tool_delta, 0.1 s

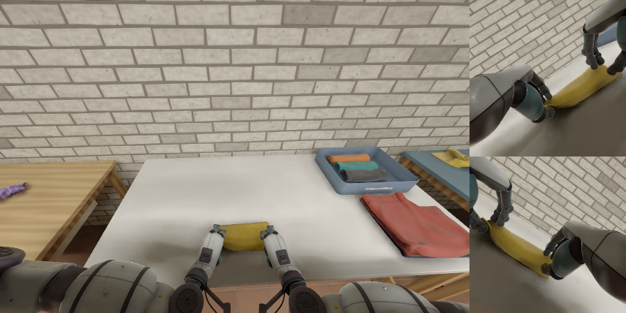R 119 654 300, -8 82 57, -10 -57 81, 20, tips 21 38 153, 30 78 155, 5 78 154. L -58 655 304, 11 82 56, -15 57 -81, 20, tips 21 -38 153, 29 -78 154, 6 -78 154. Base. Head 0 38. Camera 1503, 0 62 79, 100 0 0

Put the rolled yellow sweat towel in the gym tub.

R501498490500500500506t500495500i500504500m500504500 L501502490500500500506t500504500i500496500m500496500
